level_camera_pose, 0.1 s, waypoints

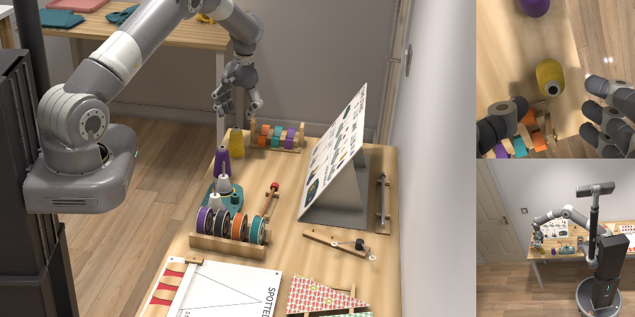R 6 844 1736, -9 100 5, -85 -10 52, 59, tips 0 -42 176, 30 40 178, 0 40 178, -30 40 178. Base. Camera 1010, 1 51 86, 100 -1 0
R501711684491600505415490552059t500500500i500500500m500500500r500500500 B500500500

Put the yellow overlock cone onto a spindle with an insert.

R502715683491600505415490552060
